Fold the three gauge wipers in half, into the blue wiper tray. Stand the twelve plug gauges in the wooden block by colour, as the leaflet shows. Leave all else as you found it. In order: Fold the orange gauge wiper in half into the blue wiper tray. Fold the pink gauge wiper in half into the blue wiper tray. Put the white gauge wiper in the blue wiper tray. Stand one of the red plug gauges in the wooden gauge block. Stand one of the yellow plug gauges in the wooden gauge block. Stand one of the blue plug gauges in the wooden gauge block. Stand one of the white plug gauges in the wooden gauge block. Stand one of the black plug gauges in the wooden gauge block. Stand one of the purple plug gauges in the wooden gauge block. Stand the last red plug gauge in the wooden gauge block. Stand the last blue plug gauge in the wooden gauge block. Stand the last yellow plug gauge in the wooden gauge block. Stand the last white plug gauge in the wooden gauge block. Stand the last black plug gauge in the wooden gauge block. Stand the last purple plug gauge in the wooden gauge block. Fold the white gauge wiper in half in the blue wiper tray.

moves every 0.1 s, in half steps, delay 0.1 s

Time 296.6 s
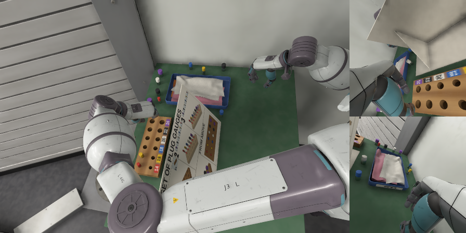C557 R569714424501600500426500567036t521529654i530586654m506586654e689712396 L444710391494594532405505469014t521467653i523418655m509446592e468625277

L530498591497506500500e495508580
L530498591499508502500
L531498589498508503500
L531496589498506503500
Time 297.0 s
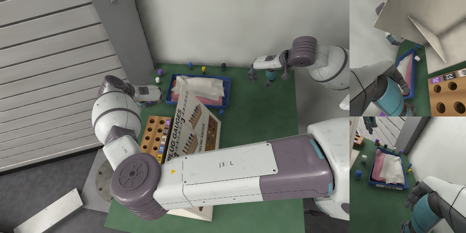C557 R569714424501600500426500567036t521529654i530586654m506586654e689712396 L450710409495595531403504474014t521467653i523418655m509446592e467628294

L534498589499506502500e507502585
L534500589497506500500e509500589
L535498587497508500500e513502590
L538502587498508503500e517506588
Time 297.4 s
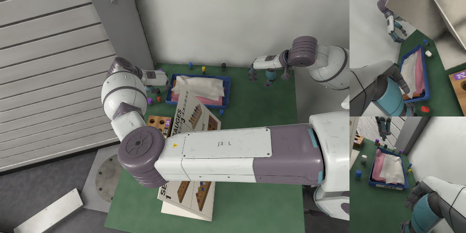C557 R569714424500600500426500567036t521529654i530586654m506586654e689712396 L456709426496595529402503478014t521467653i523418655m509446592e468628308

L544500583498508503500e522504584
L549504580499508502500e525504584
L554508576497508500500e528506581
L555510575496508502500e529506579
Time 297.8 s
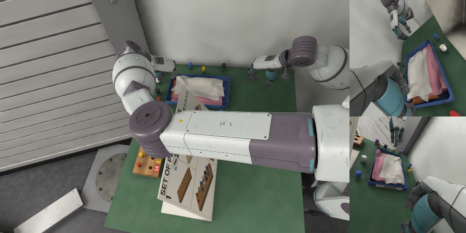C557 R569714424501600500426500567036t521529654i530586654m506586654e689712396 L465710443497596528401502484014t521467653i523418655m509446592e473629327

L558510575498508503500e533506577
L559510573499508502500e537506576
L562512570499508502500e541506576
L563518565498508503500e544510576
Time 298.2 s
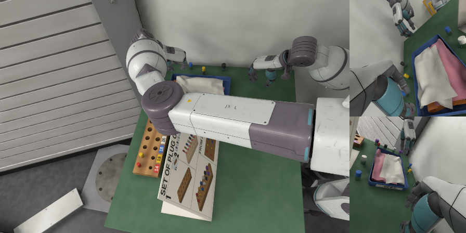C557 R568714424500600501426500567036t521529654i530586654m506586654e689712396 L477712458498597526401501490014t521467653i523418655m509446592e479631343

L554520561499506502500e543510568
L544520553499504502500
L530524536
L518520525
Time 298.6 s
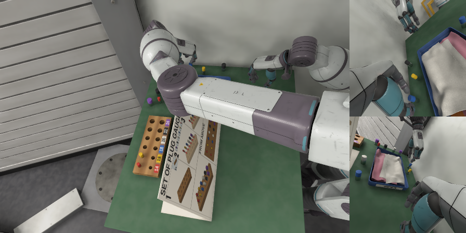C557 R569714424501600500426500567036t521529654i530586654m506586654e690712396 L489717472499597524400500495014t521467653i523418655m509446592e491634360

L505514509
hold
L500500500
hold
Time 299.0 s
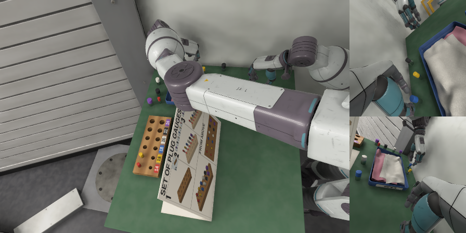C557 R569714424500600500426500567036t521529654i530586654m506586654e689712396 L491719474499597524400500495014t521467653i523418655m509446593e492635362

hold
hold
L500502500
L500506500
L503508500
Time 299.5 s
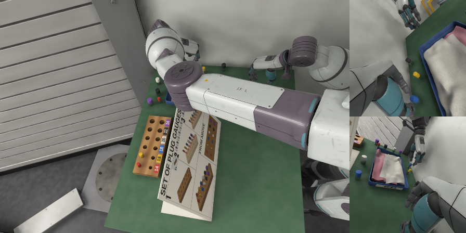C557 R569714424500600500426500567036t521529654i530586654m506586654e690712396 L491719474498597524400500495014t521467653i523418655m509446593e492635362

L503510500
L502510501
L500510500
L500510500
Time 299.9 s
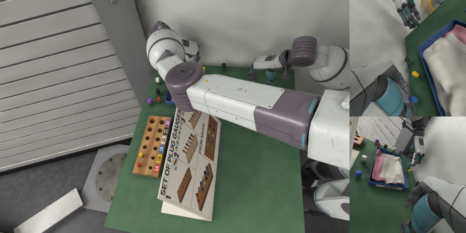C557 R569714424500600500426500567036t521529654i530586654m506586654e690712396 L491721474499597524400500495014t521467653i523418655m509446593e493636362

L500508500
L500510500
L500510500
L500510500501500498500
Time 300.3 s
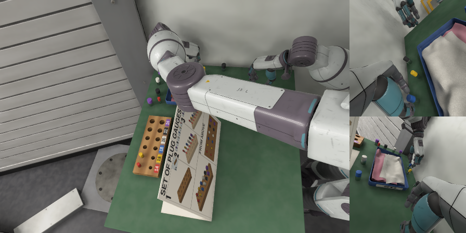C557 R569714424500600500426500567036t521529654i530586654m506586654e690712396 L491723474499597524400500495014t521467653i523418655m509446593e494637363

L502510501
L502508501
hold
hold
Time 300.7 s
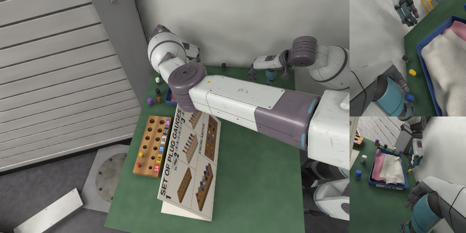C557 R569714424500600500426500567036t521529654i530586654m506586654e690712396 L491725474499597525400501495014t521467653i523418655m509446593e495638363

hold
Lt500497500i500504500
Lt500495500i500506500
hold
Lt500496500i501506500
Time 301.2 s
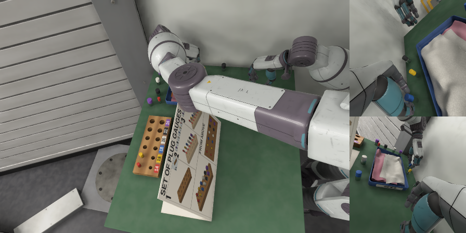C557 R569714424500600500426500567036t521529654i530586654m506586655e690712396 L491725474499597525400500495010t521464653i523421655m509446592e495638363

Lt500496500i501506500
Li501506500
Lt500497499i500505498
Lt501489496i502513495m500500497
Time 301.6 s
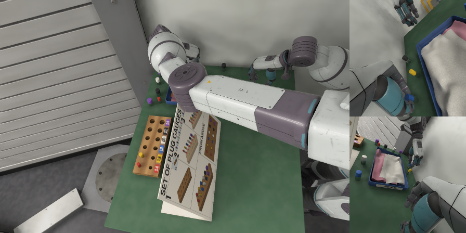C557 R569714424500600500426500567036t521529654i530586654m506586654e690712396 L491725475499597525400500495004t521461653i524426656m509446592e495638363

Lt502480493i503520492m500501496
L500500500t503477492i504522491
Lm500500496
Lm500500496
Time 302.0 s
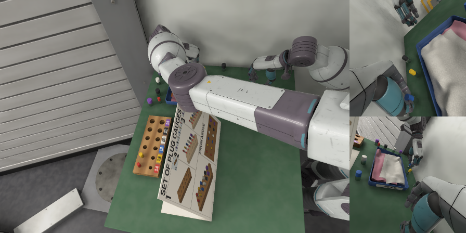C557 R569714424500600500426500567036t521529654i530586654m506586654e690712396 L491725474499597525400500495001t521459652i524428655m509447589e495638363

Lm500500496
Lm500500496
hold
Lm500500496
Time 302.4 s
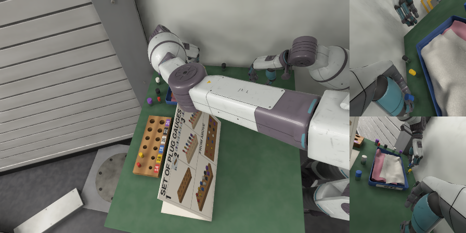C557 R569714424500600500426500567036t521529654i530586654m506586654e690712396 L491725474499597525400500495001t521459652i524428654m509446583e495638363

hold
hold
L500484500m500499498
L498464499
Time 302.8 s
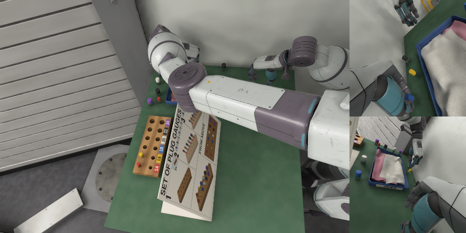C557 R569714424500600500426500567036t521529654i530586654m506586654e690712396 L491725474499597525400500495001t521459652i524428654m509446580e494638363

L497442495e472464480
L491436485i504521492m500499499
L475442467500498500500
L458458446498496499500
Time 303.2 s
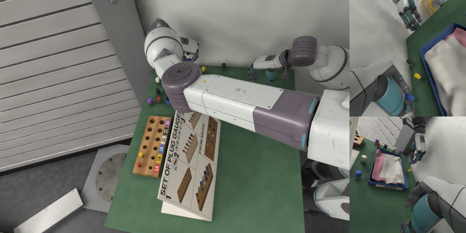C557 R569714424500600500426500567036t521529654i530586654m506586654e690712396 L490713473499597525400500495002t521459652i525428655m509445579e487631357

L444474435500494497500e452484431
L440484434500492497500e458486431
L438492433500492497500e462492432
L441494433500492497500e465496431
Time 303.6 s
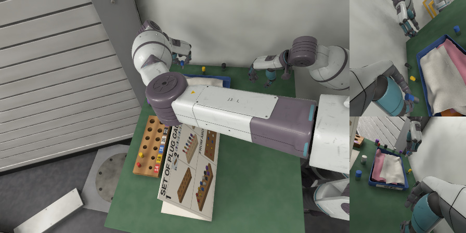C557 R568714424500600500426500567036t521529654i530586654m506586654e690712396 L479709460498597524401500490002t521459652i526428655m509445578e478629342

L442494431500492500500e469494429
L444494430500492500500e472492429
L446494426500492497500e475494429
L449500423500492497500e476496427
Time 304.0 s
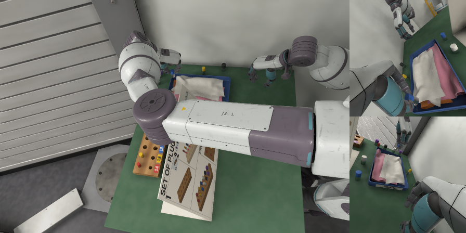C557 R569714424500600500426500567036t521529654i530586654m506586655e690712396 L467707445497597525401501484002t521459652i526428655m509445578e472627327

L454498423500492500500e479494424
L458496421500492500500e483492422
L462500416498494499500t504479493e484496424
L462504416500494497500e486496425
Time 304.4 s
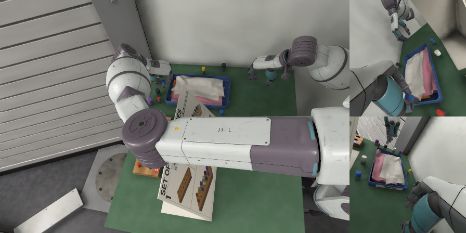C557 R568714424500600500426500567036t521529654i530586654m506586654e690712396 L459707431496597525402501479002t521459652i526428655m509445578e469626315

L464502417500494497500
L464500417500494500500
L468502415500494500500
L470506415498494499500e497492426
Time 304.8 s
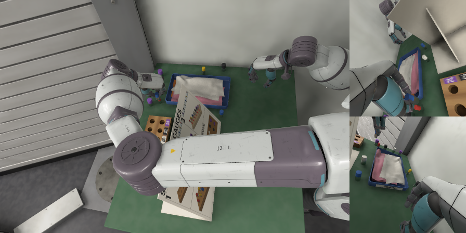C557 R568714424500600500426500567036t521529654i530586654m506586654e690712396 L451707414495597525403502474002t522459652i526428655m509445578e467625299

L469502417500494497500e499488430
L469500417e502488433
L470504412498496499500e505492430
L475506413498496499500t505479493e506492431
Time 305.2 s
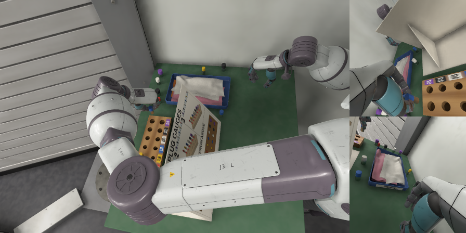C557 R569714424500600500426500567036t521529654i530586654m506586654e690712396 L444708394495597525404503471002t522459652i526428655m509445578e467623280

L477508413498496499500e508492432
L480506413500496500500e511490432
L480510413500496500500e512490433
L480514415e513492442
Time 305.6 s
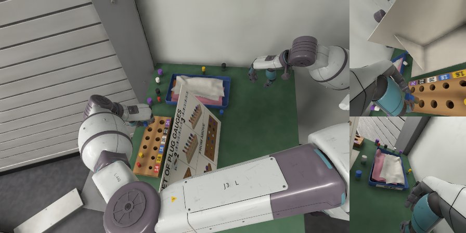C557 R569714424500600500426500567036t521529654i530586654m506586654e690712396 L440709377494597524405503468002t522459652i526428655m509445578e468622269

L485522426498498499500e512498453
L486524443e509500469
L492530468498498499500e506506487
L497528490e503508500
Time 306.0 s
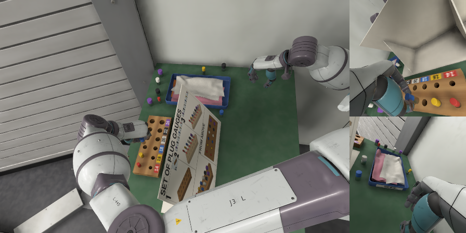C557 R569714424500600500426500567036t521529654i530586654m506586654e690712396 L436714361494597524406503466002t522459652i526428655m509445578e471621258

L502520501500500500500
hold
hold
hold
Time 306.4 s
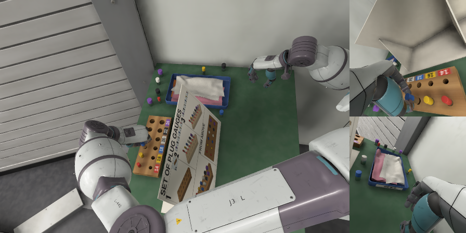C557 R568714424500600500426500567036t521529654i530586654m506586654e690712396 L436717361494597524406503466002t522459652i526428655m509445578e471622259

hold
hold
L500502500
L500504503
L500506503
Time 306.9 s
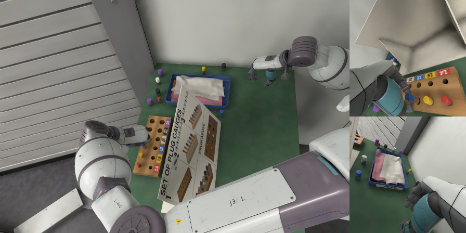C557 R569714424500600500426500567036t521529654i530586654m506586654e690712396 L436717361494597524406503466002t522459652i526428655m509445578e471622259

hold
L500504500
L500504500
L500504500
